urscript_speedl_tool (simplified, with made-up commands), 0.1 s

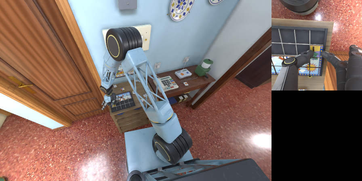R -247 853 496, -1 100 0, -95 -1 -32, 22, tips 0 -22 176, 30 110 169, 0 23 178, -30 106 171. Camera 893, 0 78 62, 100 0 0

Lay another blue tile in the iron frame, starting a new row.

speedl(in_tool([-0.004, 0.001, -0.001, 0.00, 0.00, 0.00]), a=5)
rq_move(210)
set_thumb([0.000, -0.022, 0.001])
set_index([0.000, 0.014, -0.011])
set_middle([0.000, 0.018, 0.001])
set_ring([0.000, 0.000, 0.000])
